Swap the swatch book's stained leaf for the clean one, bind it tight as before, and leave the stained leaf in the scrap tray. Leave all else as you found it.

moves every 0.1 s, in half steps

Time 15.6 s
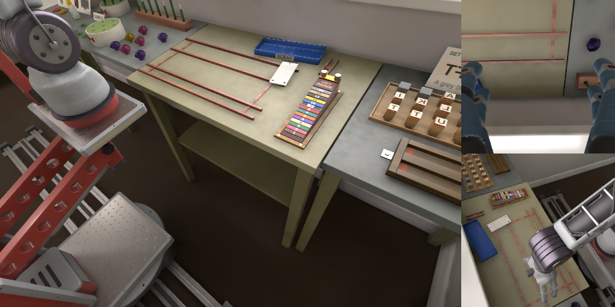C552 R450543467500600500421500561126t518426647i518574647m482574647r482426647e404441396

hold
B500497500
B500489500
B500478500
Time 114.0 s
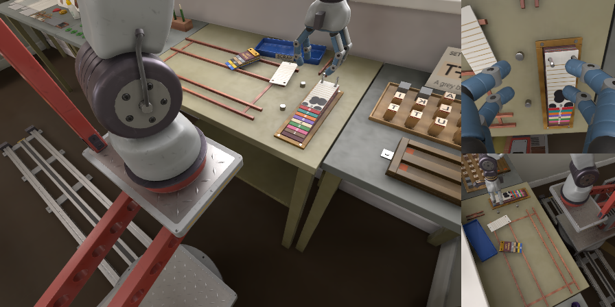C552 R553583385499600499576500436063t519461646i518540646m482540647r482460646e502451350

R536516456501490498500
R517510478
hold
hold
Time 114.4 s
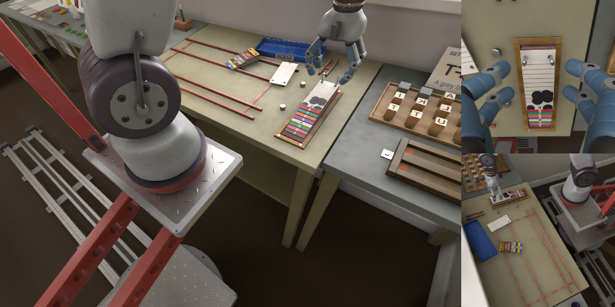C552 R558586380499600500579501439063t519461646i518540646m482540647r482460646e505452348

R502508501
R502518501
R502532501
R499540502
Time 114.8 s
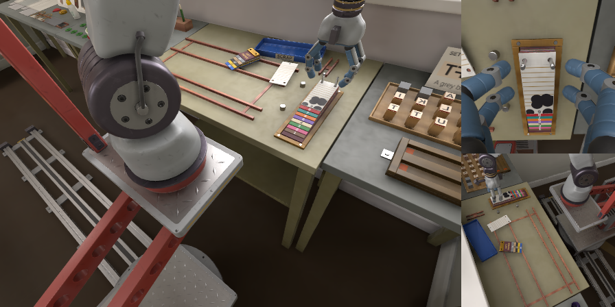C552 R559588380500600500579500439063t519461646i518540646m482540647r482460646e507454349

R499540502
R500534500
R500524500498500499500
R500514500
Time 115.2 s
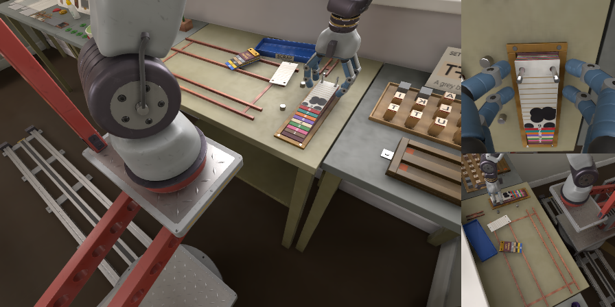C552 R559596380500600499579500439063t519461646i518540646m482540647r482460646e512457352

hold
hold
hold
Rt500503500i500497500m500497500r500503500
Rt500505500i500495500m500495500r500505500
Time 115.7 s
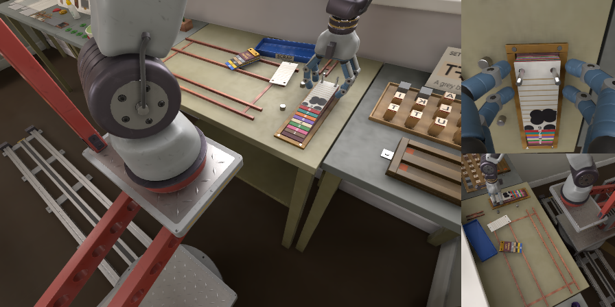C552 R559597380500600499579499439062t519461646i518540646m482539647r482460646e512458352

Ri500495500m500495500r500505500
Rt500505500i500495500m500495500r500505500
Rt500504500i500495500m500495500r500505500
Rt500500501i500499500m500499500r500501500
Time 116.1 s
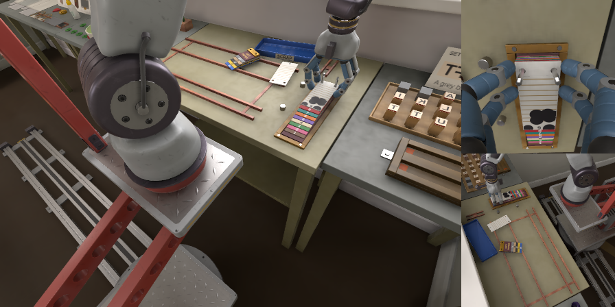C552 R559597380500600499579499439053t519466647i518534647m482534647r482466647e512458352

Rt500501500i500498500m500498500r500502500
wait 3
R500498500
R500494500
R500490500
R500488500
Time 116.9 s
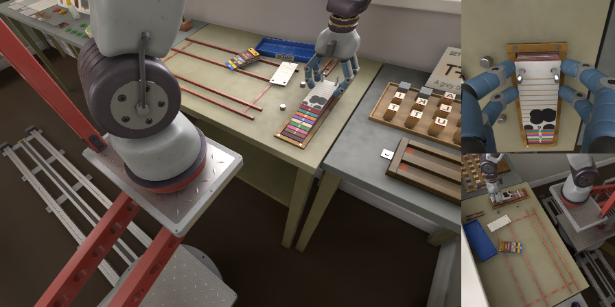C552 R559596380500600499579499439052t519466647i518534647m482534647r482466647e511457352

R500490500
R500492500
hold
hold
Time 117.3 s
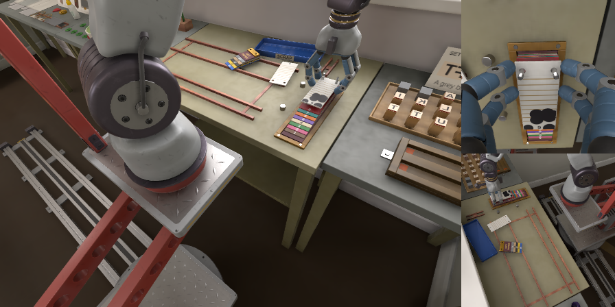C552 R559594380500600499579499439052t519466647i518534647m482534647r482466647e510456351

hold
R500496500
R500492500
R500484500
R500480500
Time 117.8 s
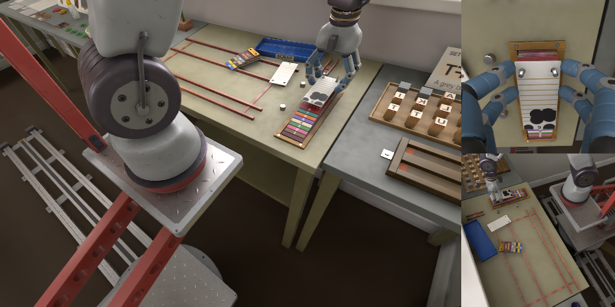C552 R559593380500600499579499439052t519466647i518534647m482534647r482466647e509455351

R500474500
R499472502499498502500
R497470510501492503500
R493470521502482504500
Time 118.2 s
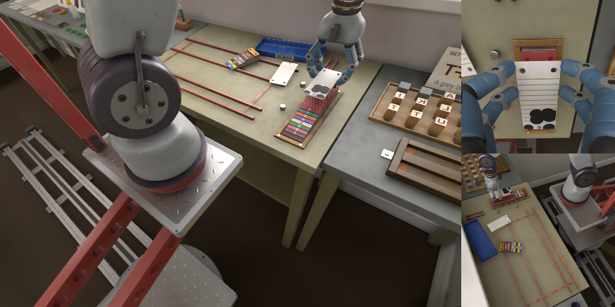C552 R558587381499600499581500441052t519466647i518534647m482534647r482466647e506453349

R483474543506464506500
R473478565510446510500
R464484583515430511500
R459488592517422510500
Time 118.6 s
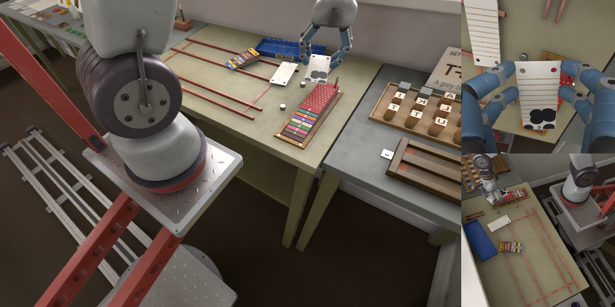C552 R553582393493600504596508473052t519466647i518534647m482534647r482466647e503453352

R458492595520418509500
R456496594522416510500
R457498593526416508500
R458500591529418505500
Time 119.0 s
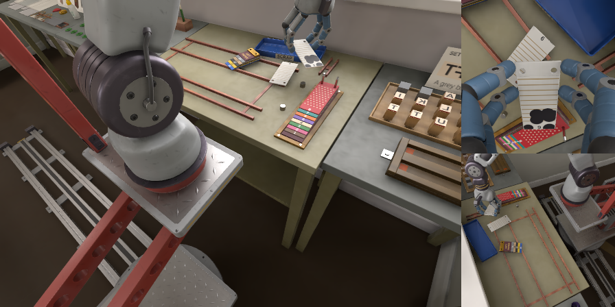C552 R543580413482598512593514533052t519466647i518534647m482534647r482466647e503456360

R460502588530420503500
R461506586531424502500
R462512587530434501500
R465516586523450499500
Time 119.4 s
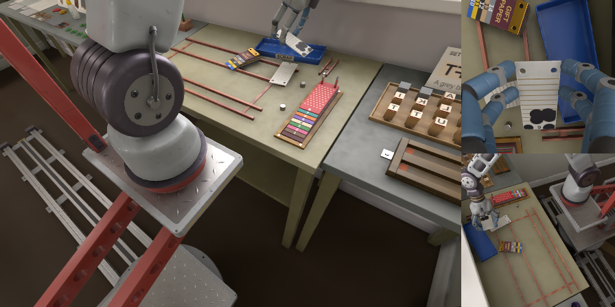C552 R535581431471594520562503578052t519466647i518534647m482534647r482466647e504460368

R470524582514470499500
R472530574509484500500
R481530554
R488524533
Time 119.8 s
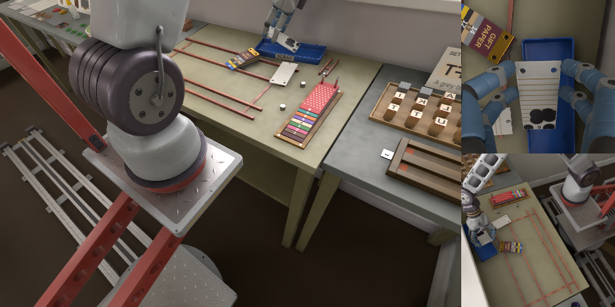C552 R529587446468592522549497587052t519466647i518534647m482534647r482466647e505467378

R497512514
hold
R500498500
hold
R500500500
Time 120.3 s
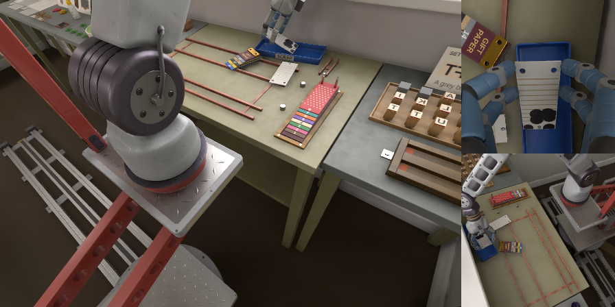C552 R528588448468592522550496587052t519466647i518534647m482534647r482466647e505468379

R502506501
R502512504
R505518507500498500500
R506522510
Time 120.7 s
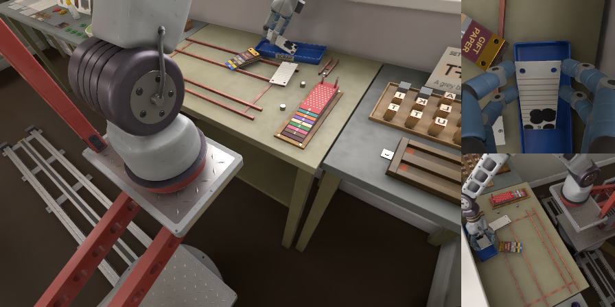C552 R529590449468592522550496587052t519466647i518534647m482534647r482466647e506470380

R506526510500498500500
R503522506
R501516503
R500508500
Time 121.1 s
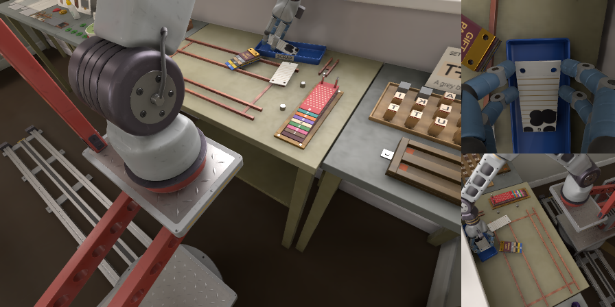C552 R530595451468592522549496587052t519466647i518534647m482534647r482466647e508473383

R500504500
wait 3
Rt500501500i500499500m500499500r500501500
Rt500501500i500499500m500499500r500501500
Rt500499500i500501500m500501500r500499500
hold
Rt500498500i500502500m500502500r500498500
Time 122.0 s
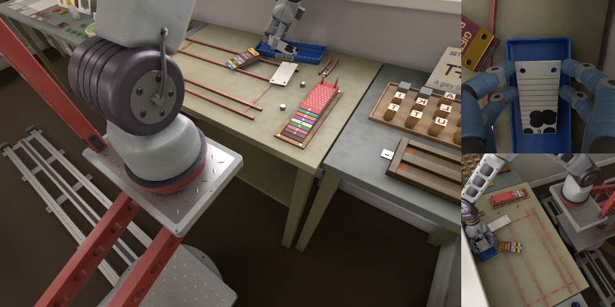C552 R530595451468592522549496587054t519465647i518535647m482535647r482465647e508473383

Rt500498500i500502500m500502500r500498500
Rt500497500i500503500m500503500r500497500
hold
Rt500498500
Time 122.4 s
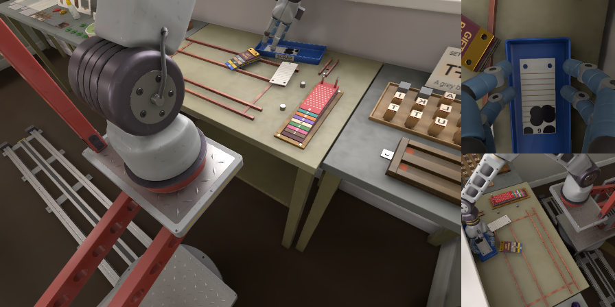C552 R530595451468592522549496587060t519462647i518538647m482538647r482462647e508473383

hold
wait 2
R499492497
R497482494
R497470477501498498500
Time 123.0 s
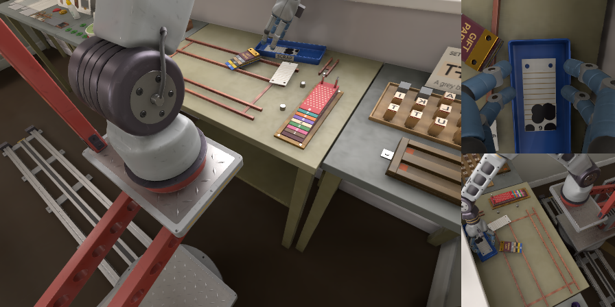C552 R529594450468592522549496587060t519462647i518538647m482538647r482462647e507472382

R499466461500492496500
R503468437504472489500
R506480421507448479500
R507490414509422468500
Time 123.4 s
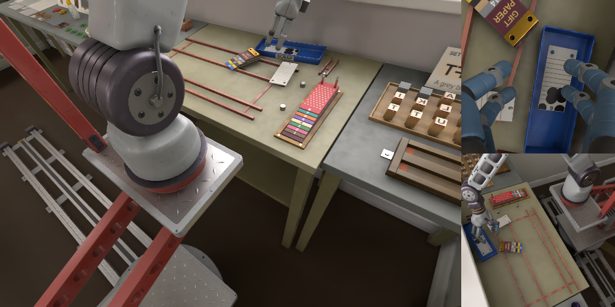C552 R530588436473595518524488596060t519462647i518538647m482538647r482462647e504464374

R507498419507404463500
R507504423505396464500
R504508424501392466500
R504518424497392469500
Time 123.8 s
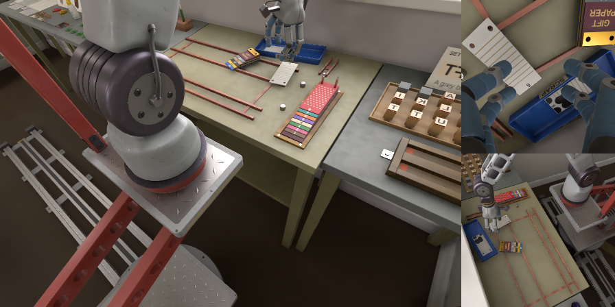C552 R532589419489599508449488585061t519462647i518538647m482538647r482462647e499457367

R505528427495396472500
R505534443493420480500
R503530463493446487500
R500520484495472493500
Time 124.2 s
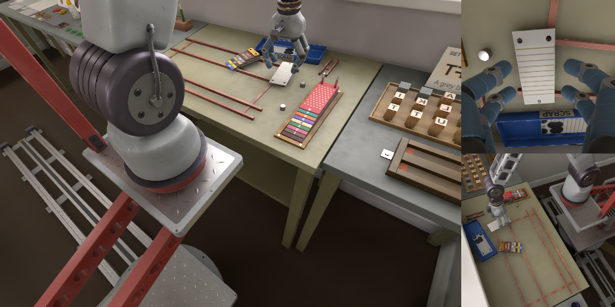C552 R533595409499600501414498551061t519462647i518538647m482538647r482462647e498456366

R498508495
hold
hold
R498504492t500498500i500502500m500502500r500498500
R493508484
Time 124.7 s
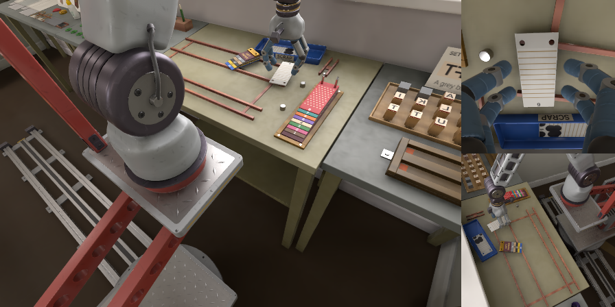C552 R533596408500600500412500547061t519461647i518538647m482538647r482462647e498456366

R487512474r500498500
R484516471
R488518477
R493518487
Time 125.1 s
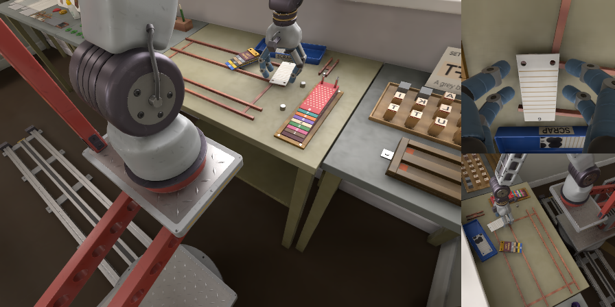C552 R530599403500600500412500547064t519460647i518540647m482540647r482460647e498456366

R497516494
R499514497
hold
R500504500
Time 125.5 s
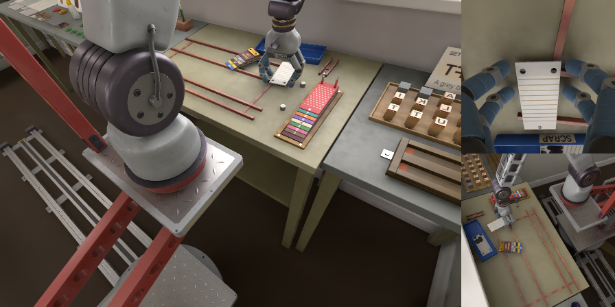C552 R530602402500600500412500547064t519460647i518540647m482540647r482460647e499457367

hold
hold
Rt500504500i500496500m500496500r500504500
Rt500505500i500495500m500495500r500505500
Rt500505500i500495500m500495500r500505500
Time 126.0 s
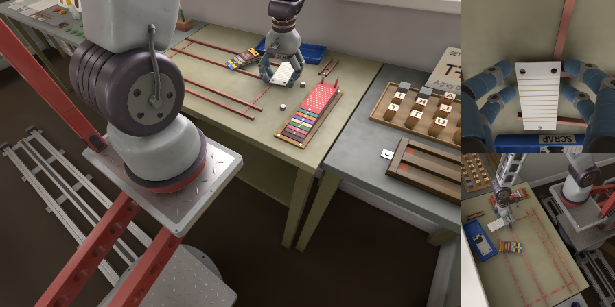C552 R530602402500600500412500547060t519462647i518538647m482538647r482462647e500457367

Rt500505500i500495500m500495500r500505500
Rt500505500i500495500m500495500r500505500
Rt500502499i500497499m500497499r500503499
hold
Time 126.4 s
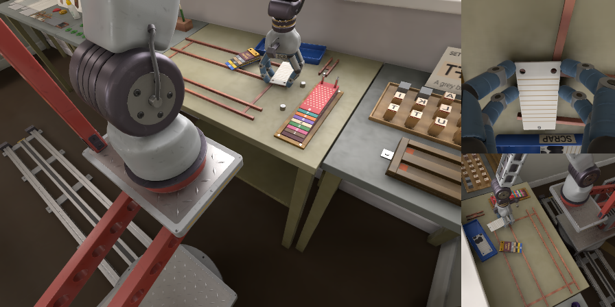C552 R530602402500600500412500547052t519466647i518534647m482534647r482466647e500457367

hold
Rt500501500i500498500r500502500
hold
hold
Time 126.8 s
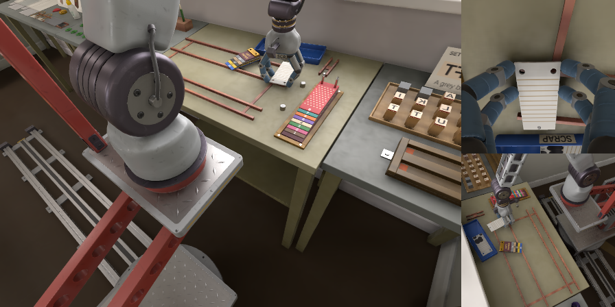C552 R530602402500600500412500547052t519466646i518534646m482534646r482466646e500457367

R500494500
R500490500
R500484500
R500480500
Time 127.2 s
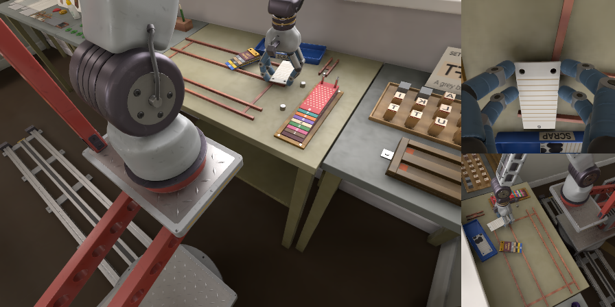C552 R530600402500600500412500547052t519466646i518534647m482534646r482466647e499456366

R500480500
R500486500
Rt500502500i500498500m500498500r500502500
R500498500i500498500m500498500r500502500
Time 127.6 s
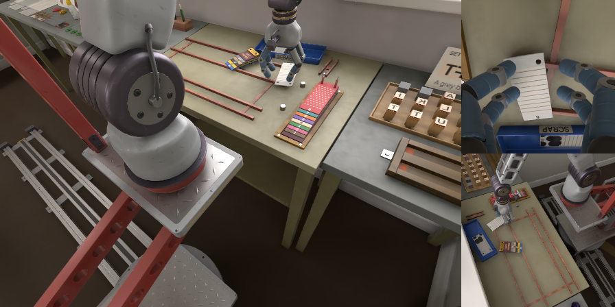C552 R530597402500600500412500547049t519467646i518532646m482532646r482468646e497455364

Rt500502500
Ri500497500m500498500r500503500
Rt500501500
R502500504500498500500t500498500i500501500m500501500r500499500
R508502507500496500500t500494500i500507500m500507500r500493500
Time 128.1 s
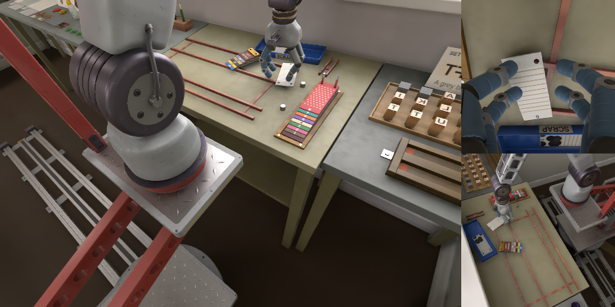C552 R530597402500600500412500547044t519469646i518529646m482530646r482471646e497455364

R511502509500494500500t500492500i500510500m500510500r500490500
R513504510500492500500t500493500i500509500r500491500
R514502512500490500500i500505500r500495500
R515504513500490500500
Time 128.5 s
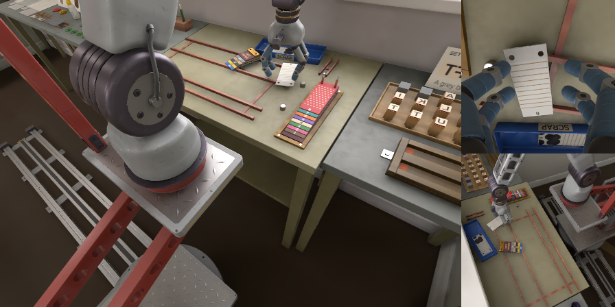C552 R533598404500600500409500542063t519460646i518539647m482539646r482461646e499456365

R515502513500490500500
R515504513500490500500
R514504512500490500500
R513506510500492500500
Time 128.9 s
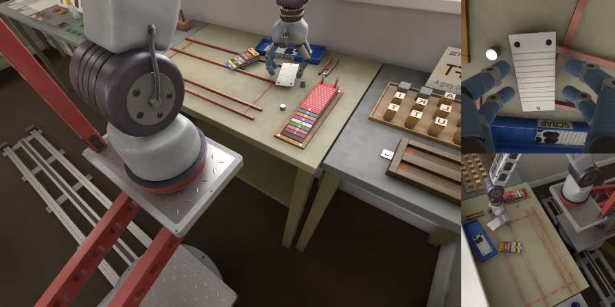C552 R536599407500600500406500535064t519460646i518540647m482539646r482460646e501458367

R508510507
R503516502500498500500
R502516501
R500512500
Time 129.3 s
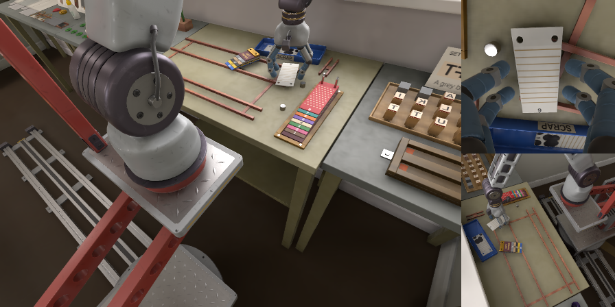C552 R537601408500600500406500533064t519460646i518540647m482539646r482460646e502460369

R500506500
hold
hold
hold
R500502500t500504500i500497500m500497500r500503500
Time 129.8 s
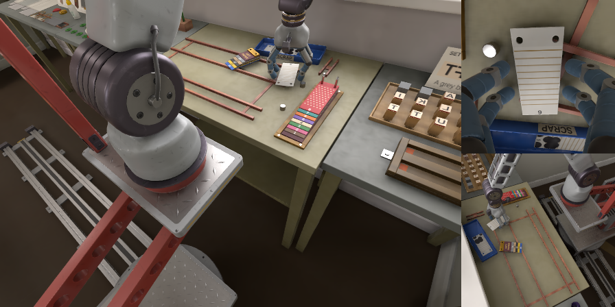C552 R537602408500600500406500533064t519460646i518540647m482539646r482461646e503460369

Rt500505500i500495500m500495500r500505500
Rt500505500i500495500r500505500
Rt500505500i500495500m500495500r500505500
Rt500505500i500495500m500495500r500505500
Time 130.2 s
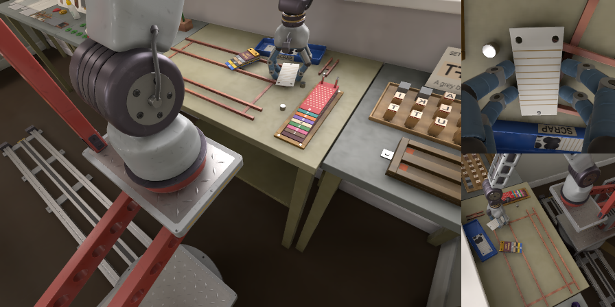C552 R537602408500600500406500533052t519466646i518534647m482534646r482466647e503461369

Rt500501500i500499500m500499500r500501500
Rt500501500i500497500m500498500r500502500
hold
hold
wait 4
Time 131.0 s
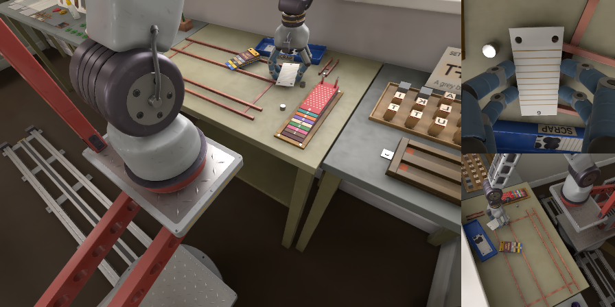C552 R537602408500600500406500533052t519466647i518534647m482534646r482466647e503461369

R500494500
R500490500
R500484500
R500480500
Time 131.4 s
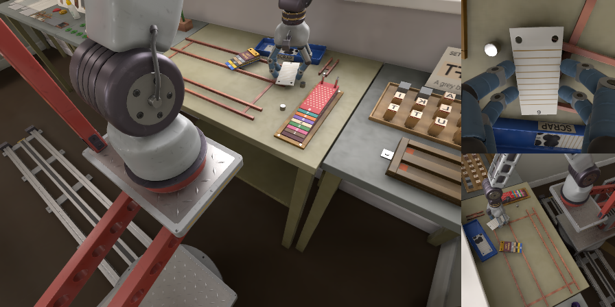C552 R537600408500600500406500533052t519466647i518534647m482534646r482466647e502460369

R500480500
R500486500
R500492500
hold
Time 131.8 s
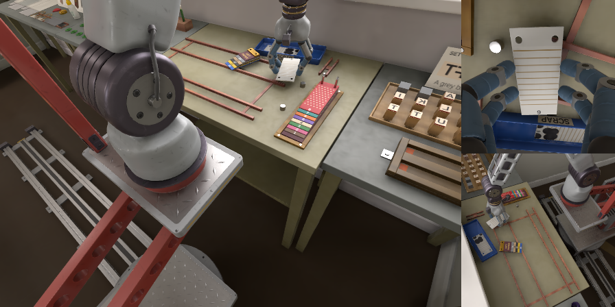C552 R537597407500600500406500533052t519466647i518534647m482534646r482466647e501458367

hold
hold
R502494501
R504486500500502500500
R513472493500514500500
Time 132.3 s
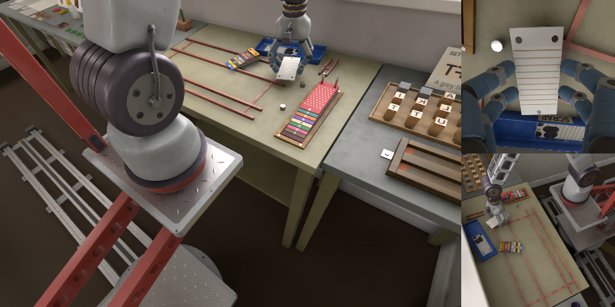C552 R537596408500600500406500533052t519466647i518534647m482534646r482466647e500457366

R526464487500530500500
R541460477500554500500
R552464469500576500500
R556470458500594500500
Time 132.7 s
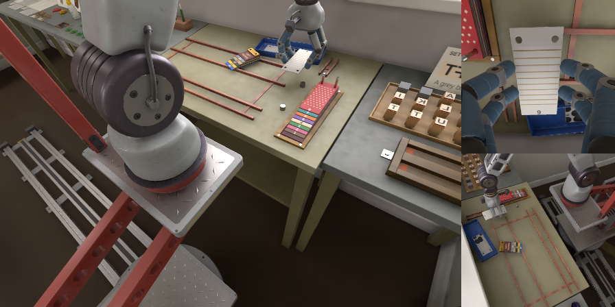C552 R545588403500600500424500564052t519466647i518534647m482534646r482466647e500455360

R554478453500604500500
R549484445501608498500
R541488443501608498500
R531488442500608500500
